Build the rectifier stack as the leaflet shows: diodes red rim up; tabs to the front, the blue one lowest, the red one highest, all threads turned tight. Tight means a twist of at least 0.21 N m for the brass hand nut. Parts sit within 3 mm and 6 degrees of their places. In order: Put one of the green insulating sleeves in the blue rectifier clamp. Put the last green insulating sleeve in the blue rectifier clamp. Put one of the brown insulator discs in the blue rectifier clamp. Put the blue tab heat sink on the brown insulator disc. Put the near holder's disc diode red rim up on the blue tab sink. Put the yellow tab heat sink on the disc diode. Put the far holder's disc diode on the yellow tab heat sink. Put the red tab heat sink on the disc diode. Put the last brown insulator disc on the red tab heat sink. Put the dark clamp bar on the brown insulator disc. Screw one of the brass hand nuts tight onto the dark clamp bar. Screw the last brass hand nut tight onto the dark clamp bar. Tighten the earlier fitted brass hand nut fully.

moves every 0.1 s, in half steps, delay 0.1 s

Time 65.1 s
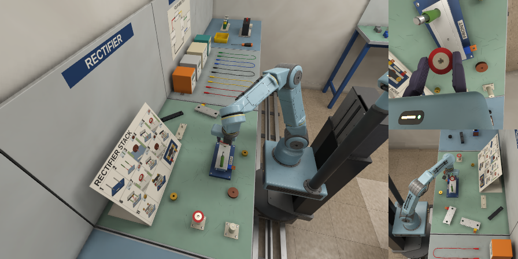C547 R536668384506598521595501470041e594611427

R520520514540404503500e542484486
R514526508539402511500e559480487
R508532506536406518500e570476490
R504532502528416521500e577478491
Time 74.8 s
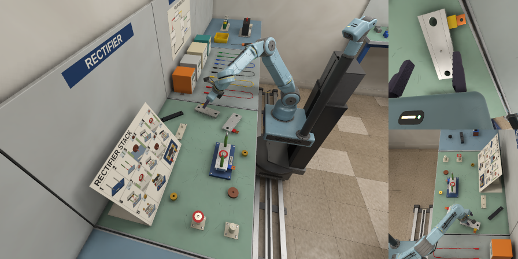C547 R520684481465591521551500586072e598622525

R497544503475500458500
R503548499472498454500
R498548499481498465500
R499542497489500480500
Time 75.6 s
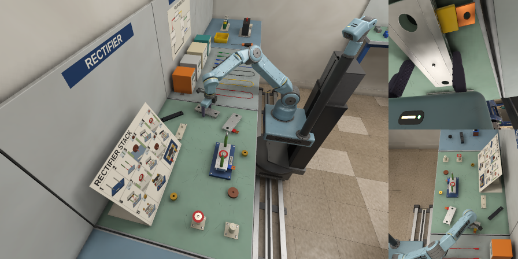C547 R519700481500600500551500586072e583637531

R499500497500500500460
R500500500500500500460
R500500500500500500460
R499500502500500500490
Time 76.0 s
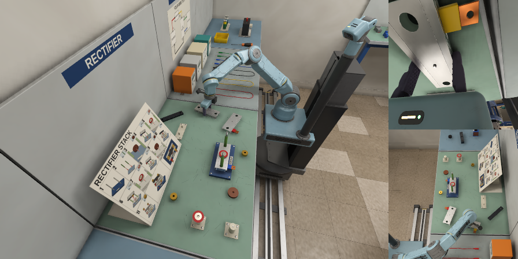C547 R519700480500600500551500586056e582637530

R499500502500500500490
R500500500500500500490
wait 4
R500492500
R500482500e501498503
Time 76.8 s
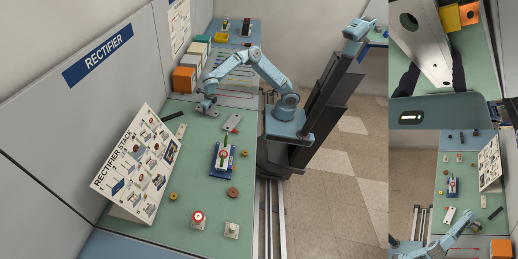C547 R519700481500600500550500586055e582637530

R500464500
R497452501
R500452500
R500464500
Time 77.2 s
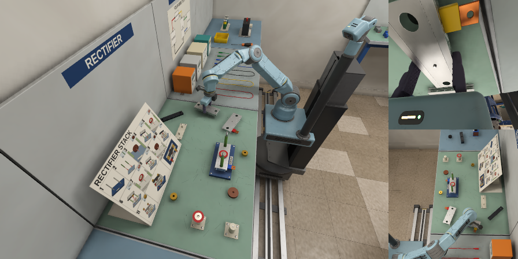C547 R518694481501600500550499586055e583636529

R500480500
hold
hold
B500501500
R500498500499500502500 B500506500
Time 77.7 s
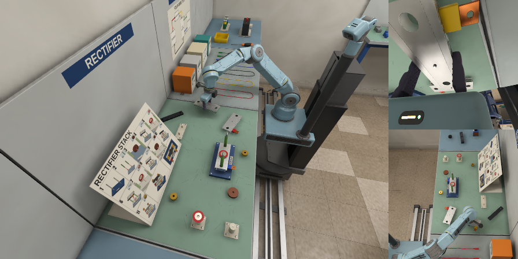C547 R518689481501600500551499586055e584634528

B500515500
B500526500
B500536500
B500544500
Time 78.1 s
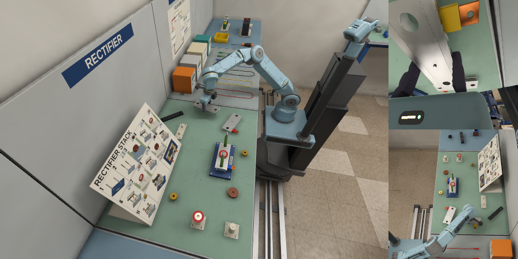C547 R517689475500600500551500586055e583634523

B500552500
B500558500
B500562500
B501564500
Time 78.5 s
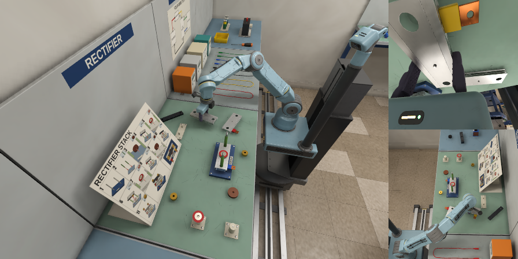C547 R512689453500600500550500586055e578634501

B501564500
B500563499
B500560499
R500498500 B500555500
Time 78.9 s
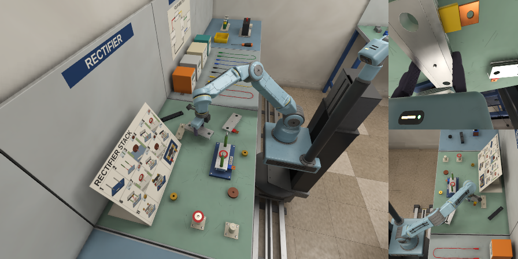C547 R505689426500600500551500586055e571634474

B500548500
B500540500
B500532500
B500521500
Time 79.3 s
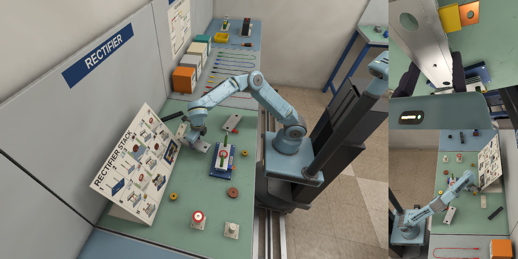C547 R500689405500600500551500586055e566634453

B500510500
hold
hold
hold
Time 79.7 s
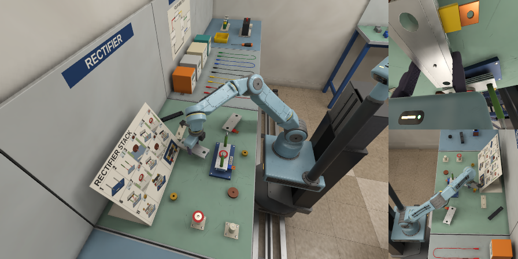C547 R499689400500600500551500586055e565634447

hold
R502496501500502500500
R511486500500514500500
R524474500499528502500
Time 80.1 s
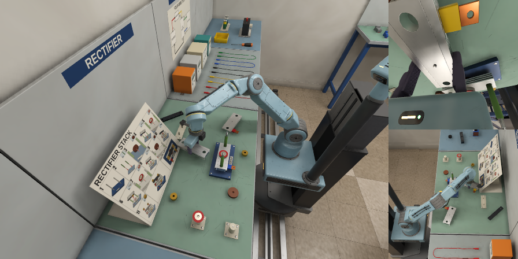C547 R499689400500600500551500586055e565634448

R538460499499546502500
R548450500498560499500
R553444500498566499500
R555442501500568500500
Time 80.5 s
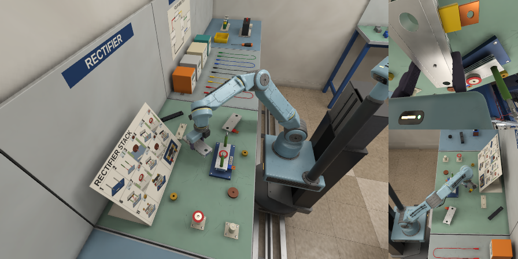C547 R506682400500600500576500565055e573627448

R555444501500568500500
R555444501500568500500
R555444501500566500500e559464492
R551446499500564500500
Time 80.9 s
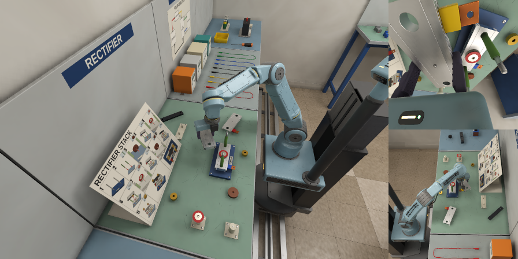C547 R518670400500600500598500519055e586617446

R541456501500552500500
R531468499500538500500
R513484499500520500500
hold
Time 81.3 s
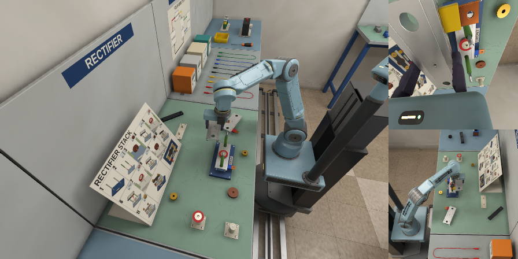C547 R528660400500600499598500479055e597611443

hold
hold
R508498488
R516500474
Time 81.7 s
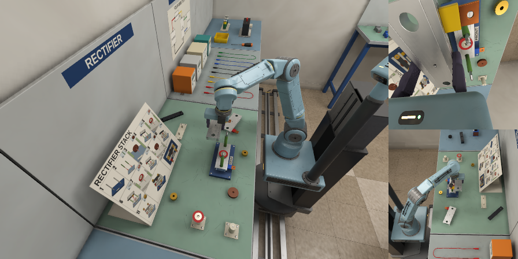C547 R528660400500600499597499476055e597611443

R524502461
R527504455502500501500
R527502451
R526504452
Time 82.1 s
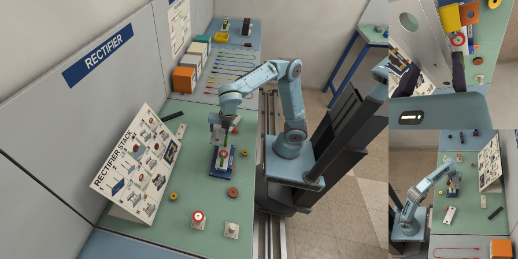C547 R532661392500600500597500476055e598610441

R524508461
R519512469
R510520483
R502528495
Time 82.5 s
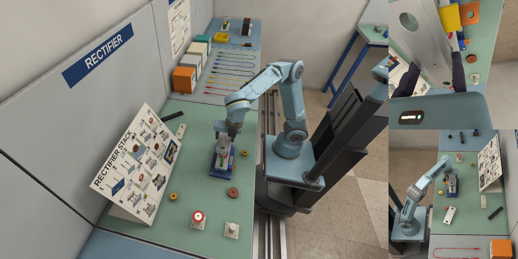C547 R537663383500600500597500476055e598610437

R500530500
R500530500
R502524501
R501518503
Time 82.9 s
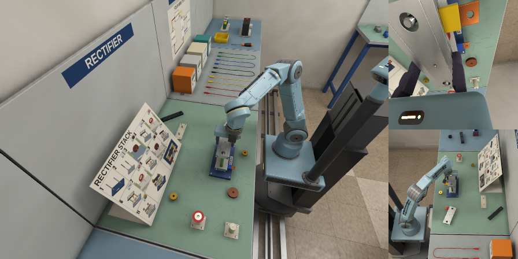C547 R538670382500600500597500477055e597611438

R499508502
hold
R500498500
hold
R500502500
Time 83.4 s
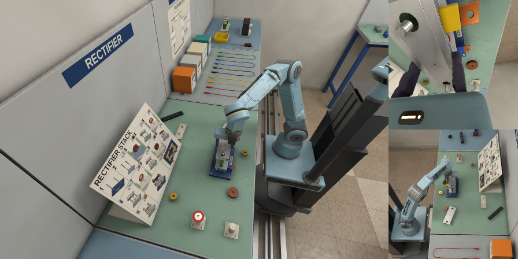C547 R538673383500600500597500476055e597611438

R500516500
R500532500
R500546500
R500552500e479510508
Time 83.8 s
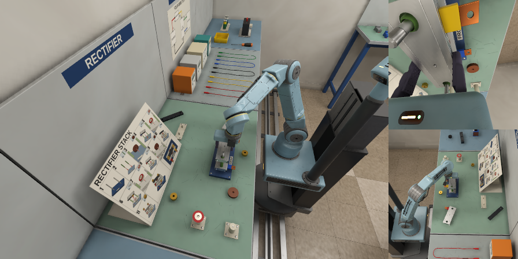C547 R538678383500600500597500476055e596611438

R500542500
R502526501
hold
R500500500
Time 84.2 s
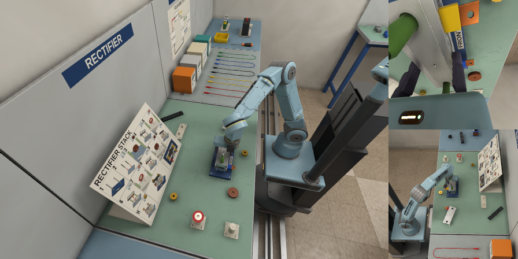C547 R538686383500600500597500477055e592613439

hold
hold
R500502500
hold
hold
R500498500
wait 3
R500500500500500500513
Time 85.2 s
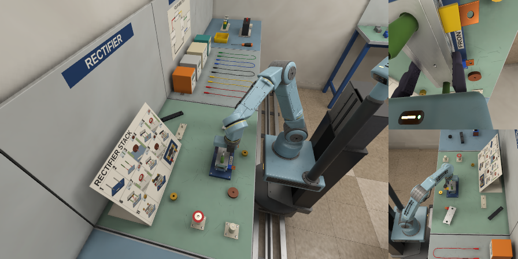C547 R538686383500600500597500476055e592613439

hold
hold
hold
hold
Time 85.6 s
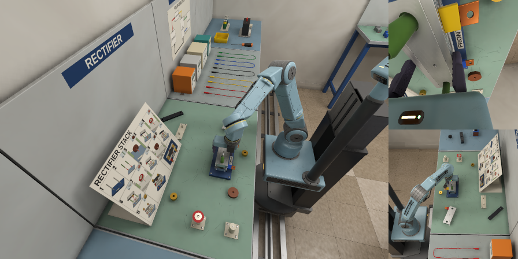C547 R538686383500600500597500476068e592613439

hold
R502498501
R506494501
R506476496501496498500
R505460489503490499491
R501462468512474499500
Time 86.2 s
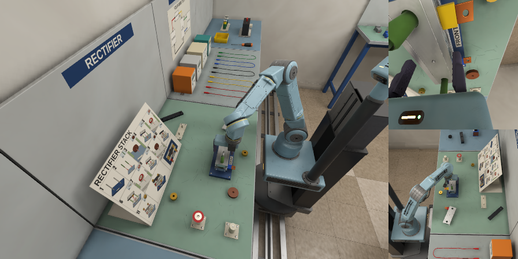C547 R539682382501600501598499478068e594612439

R500476447522454499500
R489490431529442500500
R483492426530436502500
R469494422530432507500
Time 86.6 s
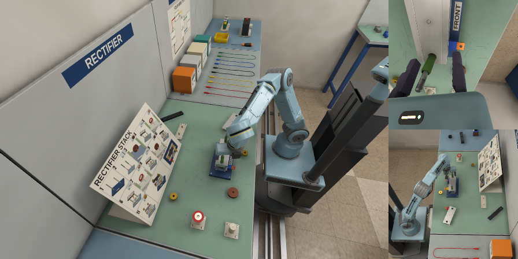C547 R538677370498598517599500514059e587616430

R462494424530430511500
R457494426528432515500
R453494428525434518500
R448494426523432522500
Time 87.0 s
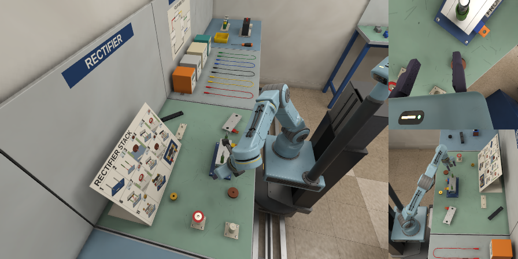C547 R529676354476592532579500561059e581624411

R444494424520430524500
R441494423515428529500e489522471
R439494422512428532500
R440494420507428532500
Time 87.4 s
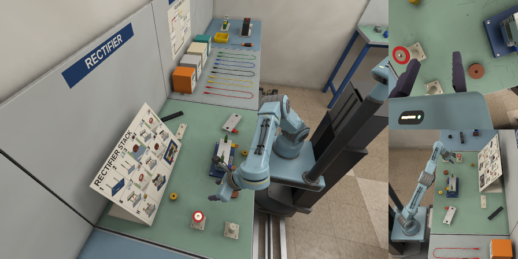C547 R517675337445580523538500592059e580629400

R445492422504432530500
R457494439500446524500
R469496457499462517500
R486498478499480508500
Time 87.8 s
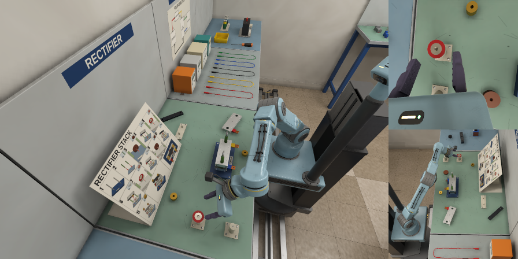C547 R507673322425566497495499600059e576633399

R494500493498492504500
hold
hold
hold
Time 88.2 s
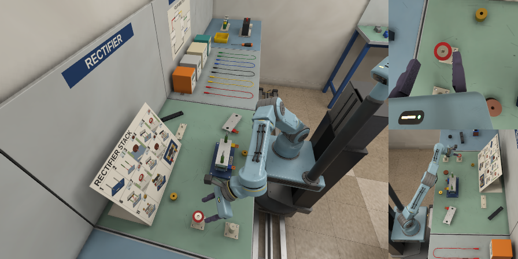C547 R506673320424564492489500599059e575633400

hold
R496514500
R492528499
R489540495e479520497
R488544492
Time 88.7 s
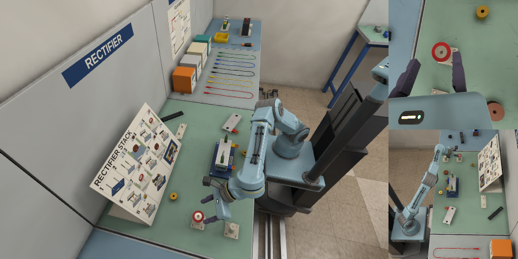C547 R504677320424564492489500599059e574634400

R481540494
R482528492
R483520494
R485514495
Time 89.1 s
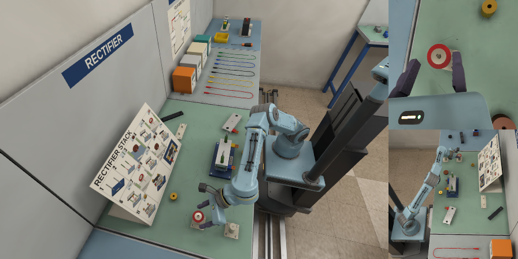C547 R501685318424564492489500599059e570639398

R491508496
R498502495
hold
hold
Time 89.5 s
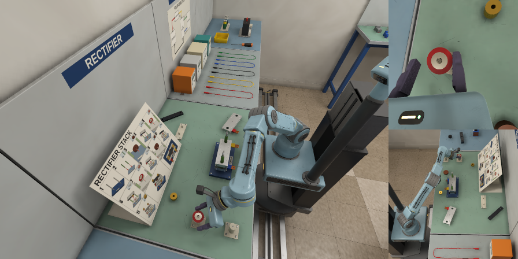C547 R499686317424564492489500599059e569641396

R500500500500500500460
R500500500500500500460
R500500500500500500460
R500500500500500500460
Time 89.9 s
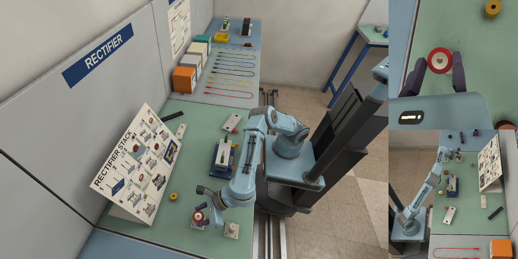C547 R499686317424564492489500599042e569641396

R500500500500500500490
R500500500500500500490
R500500500500500500490
hold
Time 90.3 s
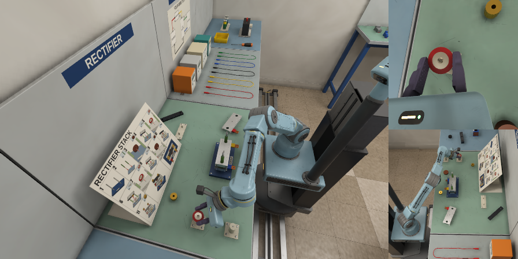C547 R499686317424564492489500599041e569641396

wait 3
R500488500
R501474503
R510452516
R518438532
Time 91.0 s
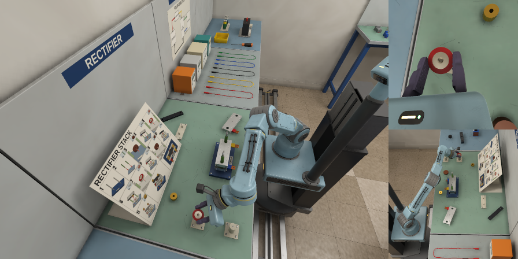C547 R500682318424564492489500599041e570640397

R528426550500502500500
R535424562501504498500e534442560
R539424568
R538430570500504500500
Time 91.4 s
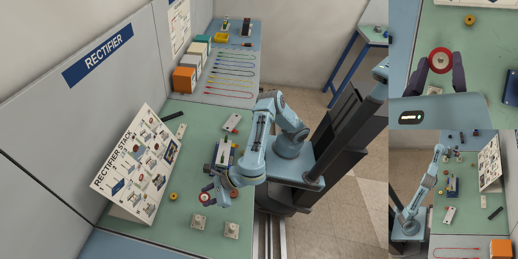C547 R506666329424564493490500600041e576629406

R543440574
R545452580500504500500
R547466585
R550476589e576454570
